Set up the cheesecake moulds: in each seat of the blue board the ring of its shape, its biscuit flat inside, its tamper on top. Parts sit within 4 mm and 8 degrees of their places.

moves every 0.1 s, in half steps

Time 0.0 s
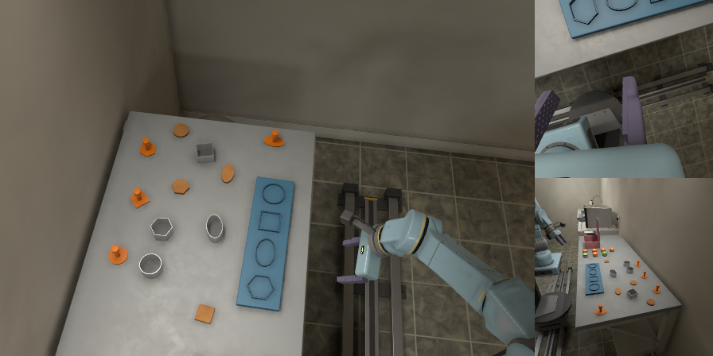C558 R562765374447582522520487597072e616685296

hold
R500494500
R500480500e500482500
R500464500e500464500
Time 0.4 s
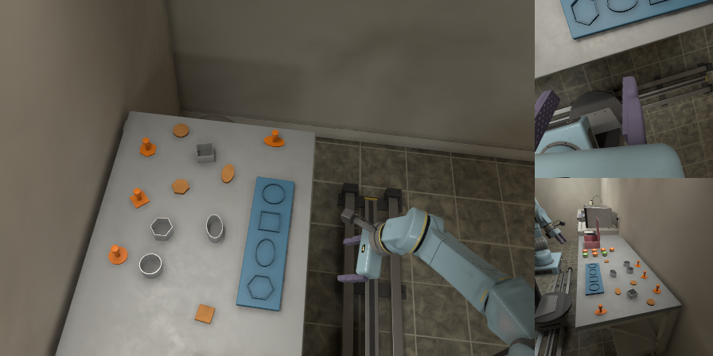C558 R562761374447582522520487597072e616684296

R500458500e500456500
R500462500e498458501
R500470500e498464504
R500486500
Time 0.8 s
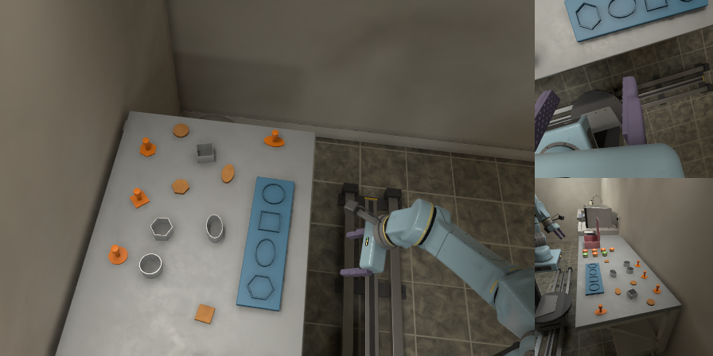C558 R562754374447582522520486597072e616675296

R500498500
hold
hold
hold
B500498500
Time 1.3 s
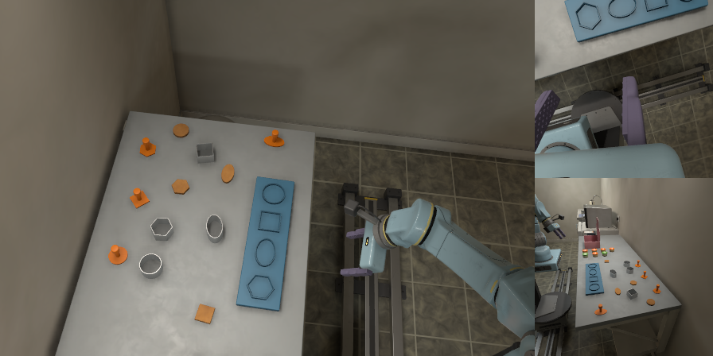C558 R562754374447582522520487597072e616674296

B500493500
B500486500
B500478500
B500470501
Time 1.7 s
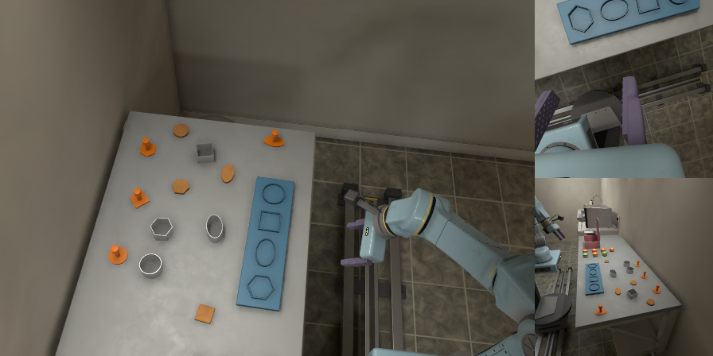C558 R562754381447582522520486597072e617674302

B500463501
B500457501
B500451501
B500447501
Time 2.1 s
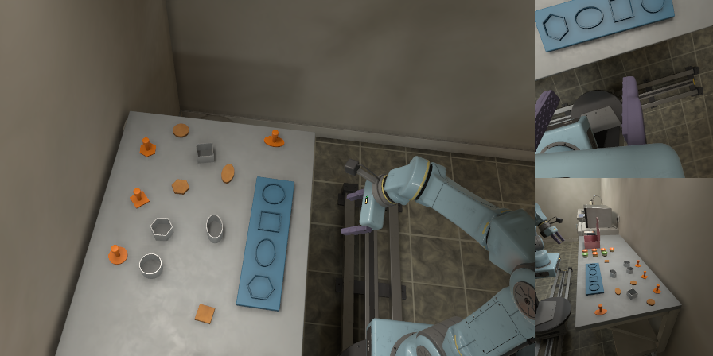C558 R564754398447582522519486597072e618674320

B500443501
B500439501
B500435501
B499433501
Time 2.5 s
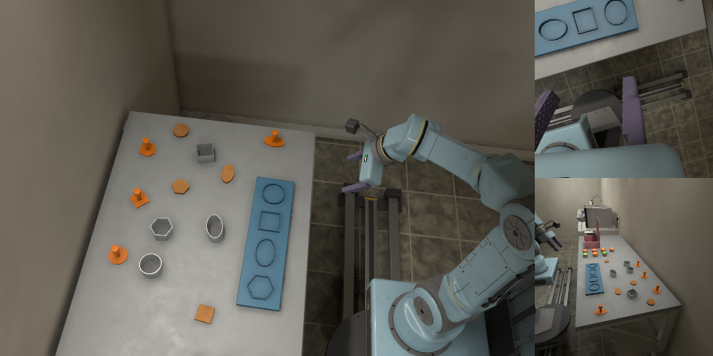C558 R566754428447582522519487597072e621674347

B499432501
B500432501
B500432501
B500433501
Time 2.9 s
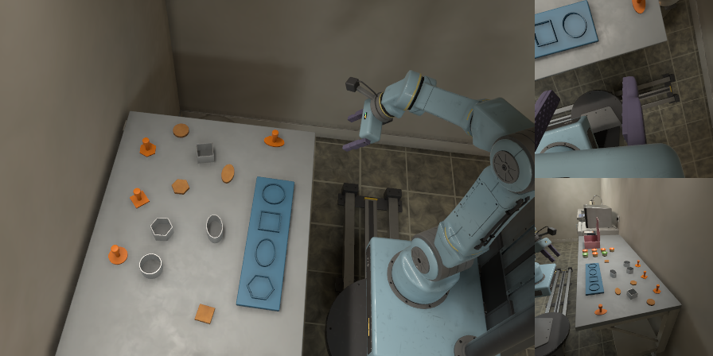C558 R569754458447582522519487597072e623674377

B499436501
B499439501
B500442501
B499447501
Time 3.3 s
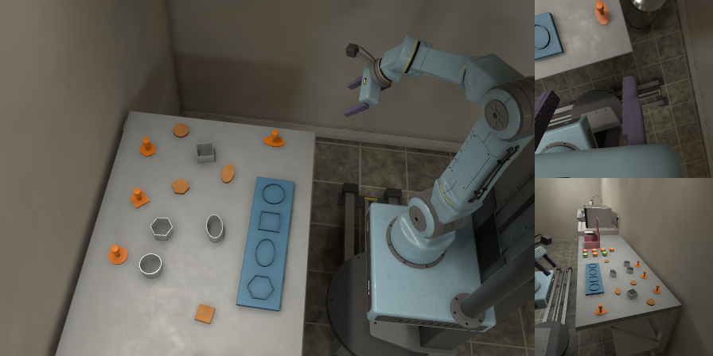C558 R571754484447582521518487597072e626674404

B499452501
B500458501
B500464501
B500471500
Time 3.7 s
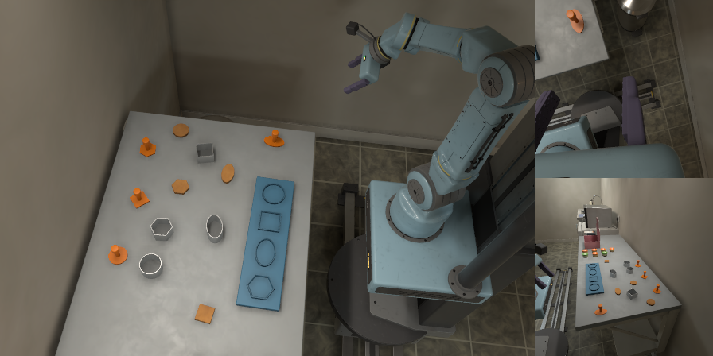C558 R572754501447582521518487597072e627674423

B499478500
B499485500
B500493500
hold
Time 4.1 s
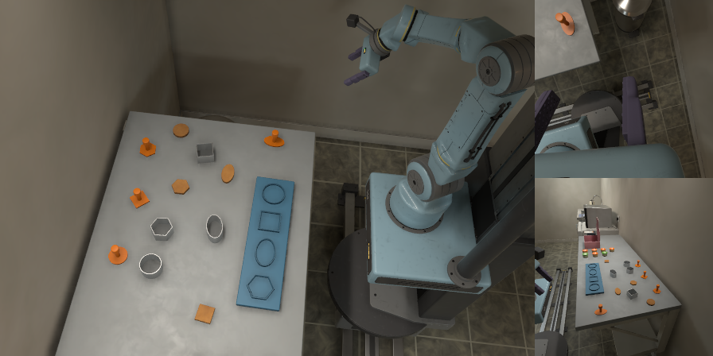C558 R573754507447582521518487597072e628674430

hold
hold
hold
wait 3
R497502500498500501500
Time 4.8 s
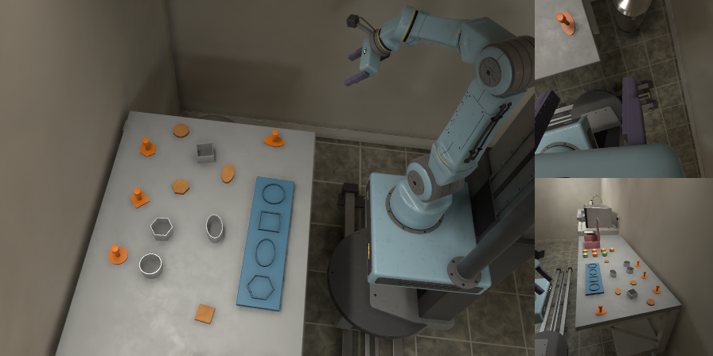C558 R573754506447582521518487597072e628674429

R494504500
R492506499496500501500
R489506499494498502500
R486508499494498502500
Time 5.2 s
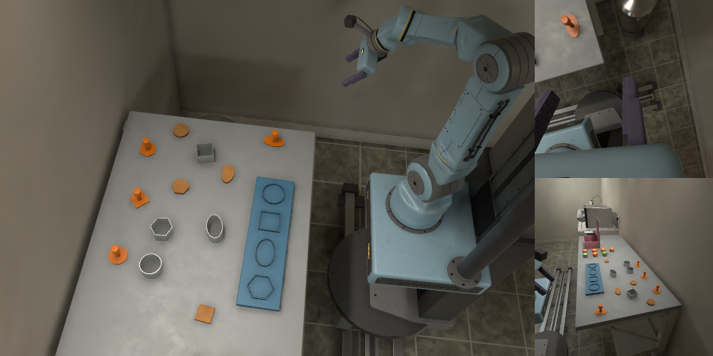C558 R571755506445582519518490598072e627674432

R484510500493498501500
R480512499491498502500
R479514497490500504500
R478516496490500504500
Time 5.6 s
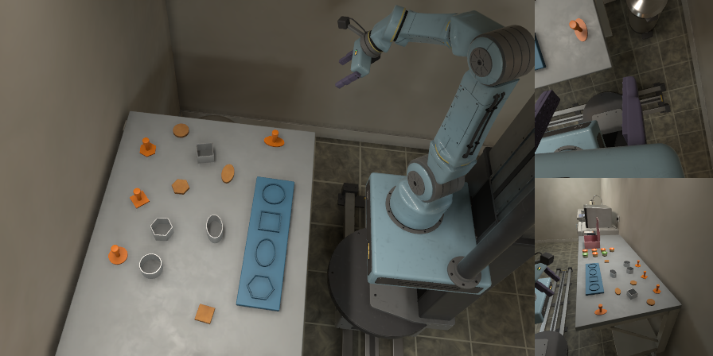C558 R567758506444582513517496598072e625675436

R473518497489498502500
R470520497489498502500
R469522495489498502500
R468522494486498502500e470506529
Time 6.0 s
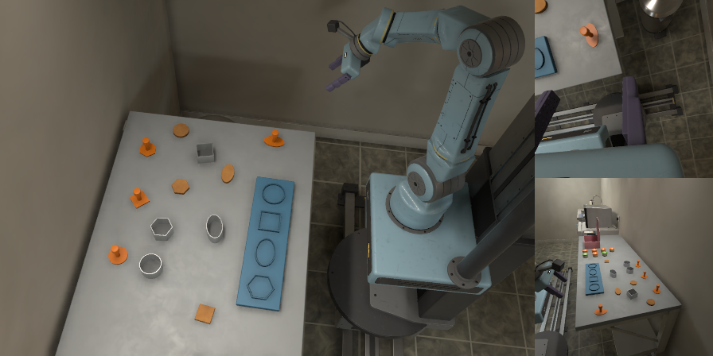C558 R560763505442582504516506599072e622675443

R465524493486498502500
R458530489484498500500
R455532489486498499500e453510528
R460530487487498501500e453510522
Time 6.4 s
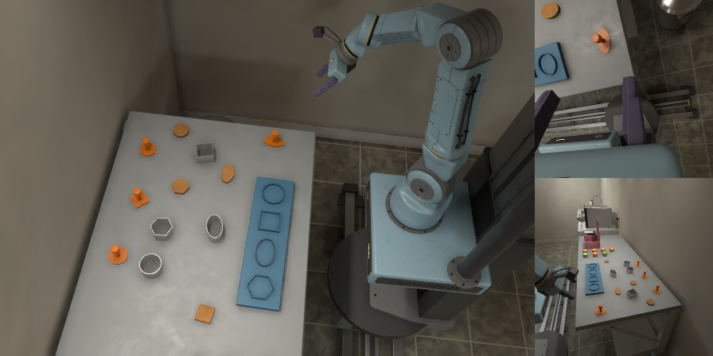C558 R552768503442582494514517597072e613677449

R457530484489498499500e452512521
R457532484487498498500e449514518
R456532483489498496500e445516513
R453536480489498496500e440518507
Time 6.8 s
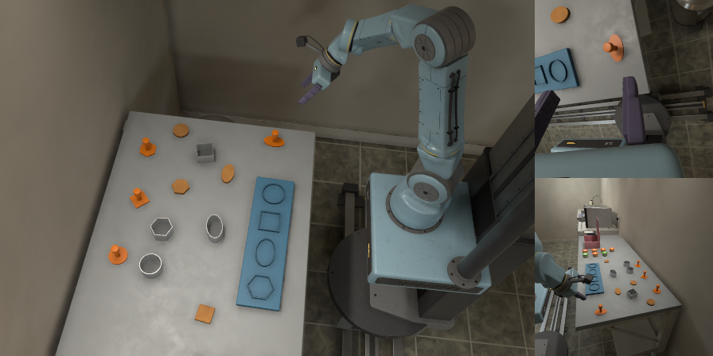C558 R542776499444582486513526596072e602680452

R453536477490498495500e438520502
R454536474492498497500e435522496
R454534474493498495500e435522490
R452534473495498494500e436524484
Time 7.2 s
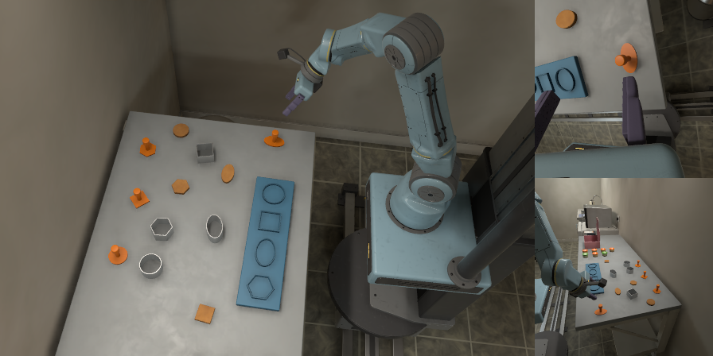C558 R533783494447583480513531594072e588685452

R452534470496496495500e435526477
R455532467499496496500e437528470
R455530467500496494500e439530463
R453528464502496496500e441532456
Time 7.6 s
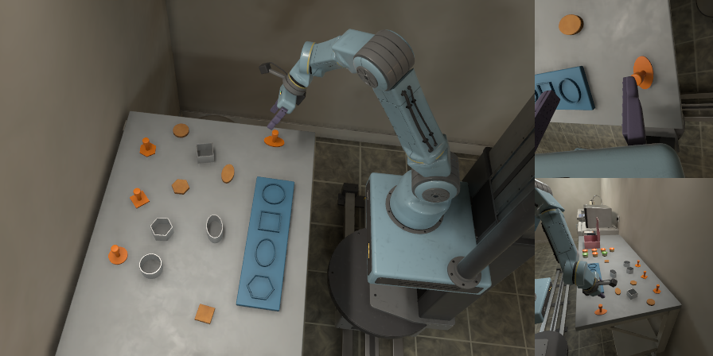C558 R523790487451584477512532594072e573691445

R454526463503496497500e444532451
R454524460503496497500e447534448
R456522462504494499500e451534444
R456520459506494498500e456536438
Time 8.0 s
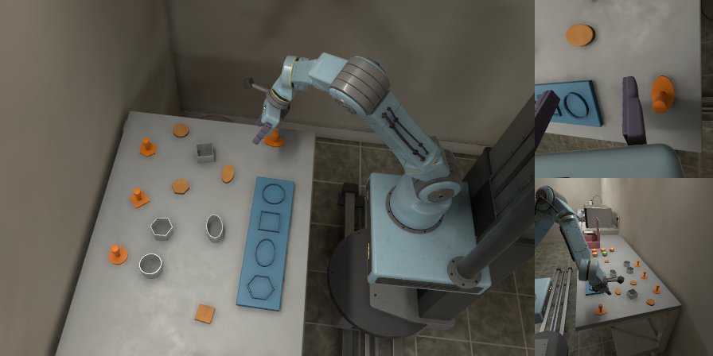C558 R512796477454586478509529595072e562698434

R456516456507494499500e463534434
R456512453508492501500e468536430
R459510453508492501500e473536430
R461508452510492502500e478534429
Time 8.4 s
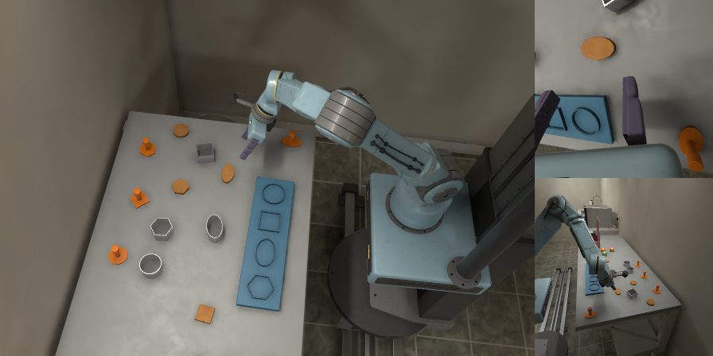C558 R503798467455587481503523597072e554706419

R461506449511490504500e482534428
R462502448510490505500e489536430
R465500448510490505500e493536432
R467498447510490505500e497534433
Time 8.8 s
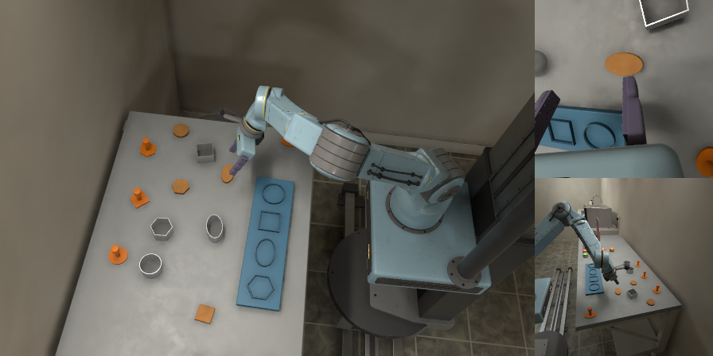C558 R496799457454587484496517599072e552714403

R468498445510490505500e500532436
R472496447508490506500e503532439
R474494449508490506500e508530442
R476494449508490506500e509528447
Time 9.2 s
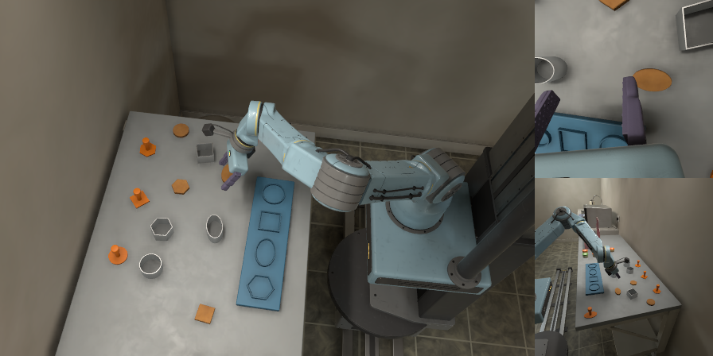C558 R489798444452586486487509599072e553721390

R479494452507490505500e510526451
R480492453505490506500e511524455
R483492456505492506500e513522460
R487492461505492506500e512520463
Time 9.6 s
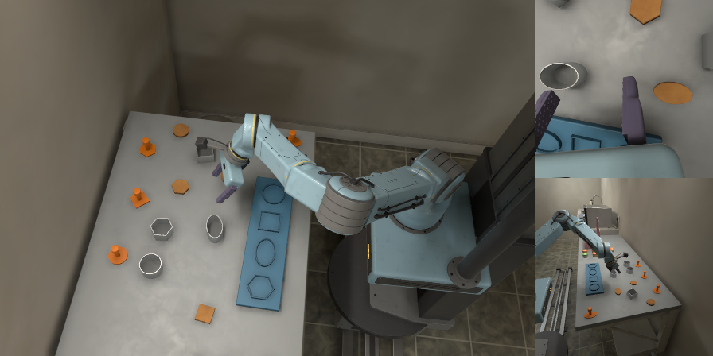C558 R485796434449585486480504598072e555726380

R490494464504492505500e511518467
R491496468504494505500e510516472
R490496474503496503500e510512478
R493496480503496503500e508508485
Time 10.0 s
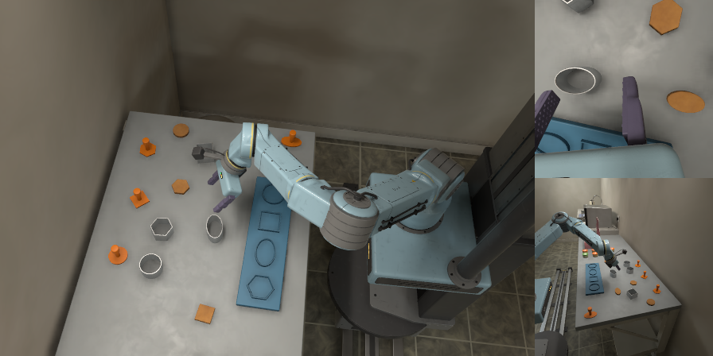C558 R483795428447584486477501597072e558729373

R495496486e505506488
R499498490501498502500e503504492
R499500496e502502496
Re500502500
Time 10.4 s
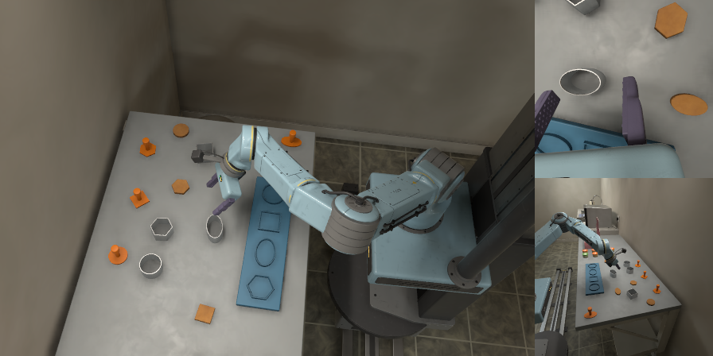C558 R483795426447583486475500597072e559730372

hold
hold
R502500499
R502506485500504500500
R503512470500510500500
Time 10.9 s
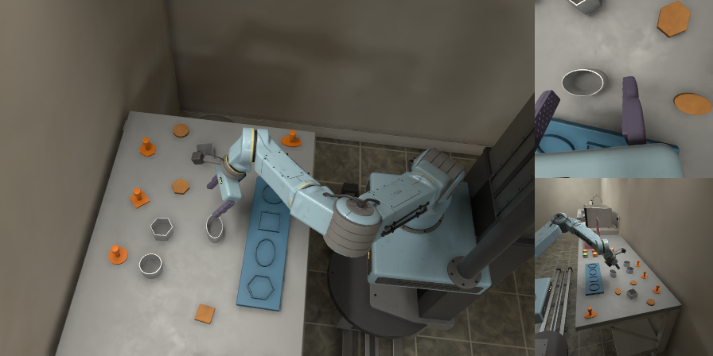C558 R483796424446583487477500597072e559731370

R505522461500512500500
R505532461500514500500
R504540468502512499500
R503544479502508499500
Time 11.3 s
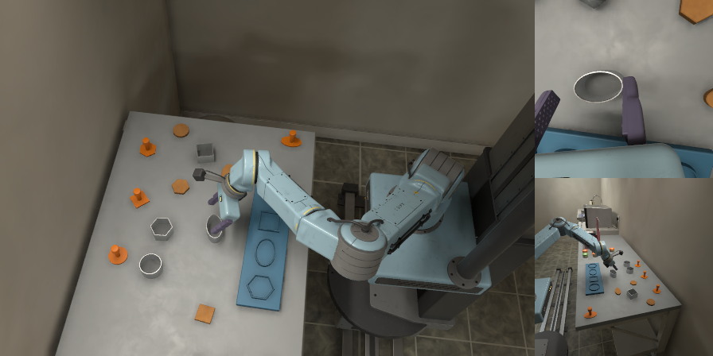C558 R484803416446584493486500599072e563739361

R504542489e498538483
R500538494e494534490
R499534498e492528494
R501528502
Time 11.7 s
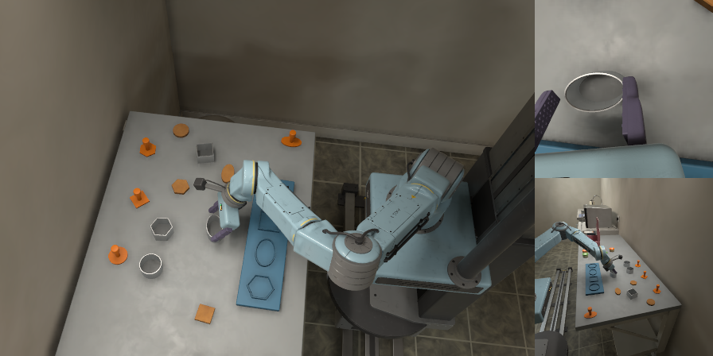C558 R484811415446584493487500599072e562746359

R501524502
R500518500
R499512498
R500508500
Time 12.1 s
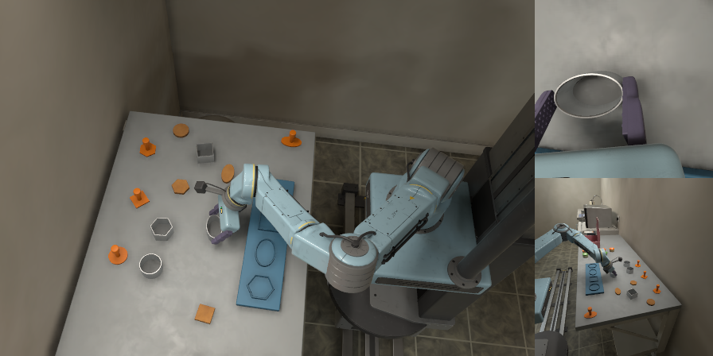C558 R484815415446584493487500599072e561749358

R500504500
hold
hold
hold
R500500500500500500490
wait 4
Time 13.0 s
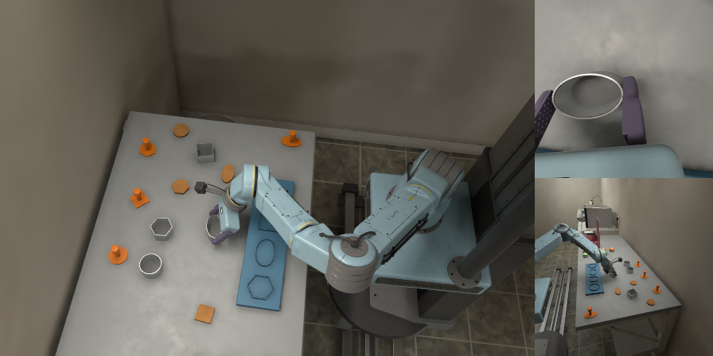C558 R484815415446584493487500599072e561749358

hold
hold
hold
R500496500
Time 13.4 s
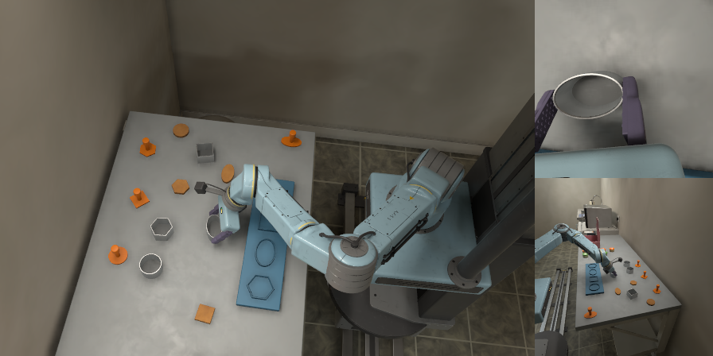C558 R484815415446584493487500599069e561749358

R503484497500502500490
R510468494
R535456483500506500500
R562452470498512501500e569464461
